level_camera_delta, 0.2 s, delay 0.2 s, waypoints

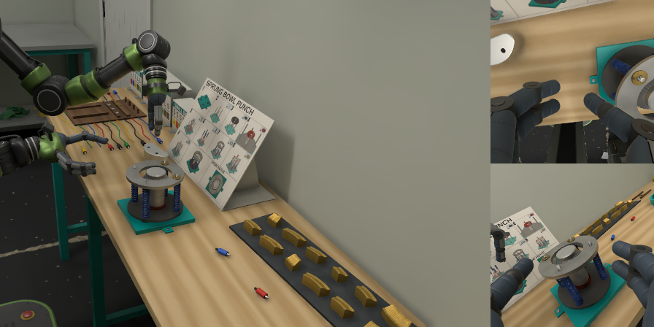R -340 596 1202, 100 7 -6, -8 33 -94, 86, tips 0 -52 146, 12 51 146, -12 51 147. L -211 588 1385, 1 100 1, 26 1 -96, 25, tips 0 21 145, 12 -21 147, -12 -20 146. Base. Camera 783, 4 44 90, 100 -9 0

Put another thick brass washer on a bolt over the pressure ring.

R500500500500500500501t500500500i500500500m500500499 L456492608501464500502t500501500i500499500m500500500 B500500500
